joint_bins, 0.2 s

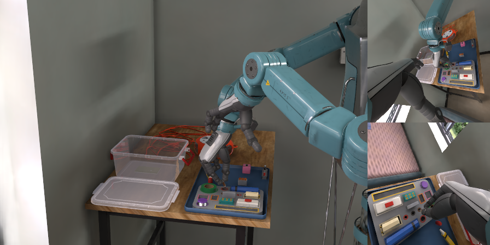R joints 69 3 -90 76 50 -71 49, 446 62 62, -30 -17 -94, 82 46 -34, 0, tips 15 39 124, 16 55 126, 6 45 65. L joints 32 58 -25 132 66 -74 6, 405 217 224, 0 0 -100, -71 71 0, 96, tips 15 36 106, 21 -129 107, 4 -130 108. Torso joints 322. Base. Camera 320 1250 598, 18 -94 -30, -98 -20 1

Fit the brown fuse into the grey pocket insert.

128 125 124 120 131 133 126 0 128 128 128 128 128 128 128 128 128 128 128 128 128 129 128 128 255 128 128 128 128 128 128 128 128 128 127 128 128 128
